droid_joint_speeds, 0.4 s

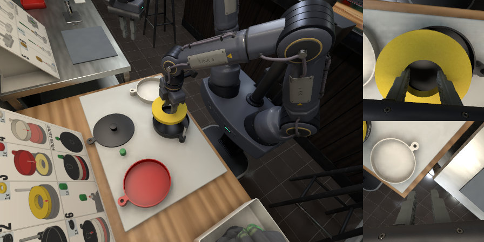R joints -5 14 -17 80 -16 83 125, 448 -358 255, 0 0 -100, 72 -69 0, 22. L joints -44 48 -1 90 -16 57 54, 395 -98 85, -1 0 -100, 0 100 0, 42. Torso joints 478. Base. Camera 641 274 631, -38 -44 -81, -86 49 13

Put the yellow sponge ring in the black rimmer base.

[0.00, 0.00, 0.00, 0.00, 0.00, 0.00, 0.00, 0.80, 0.01, 0.07, -0.02, 0.04, -0.01, -0.11, 0.01, 0.59, 0.000, 0.000, 0.000, 0.000]
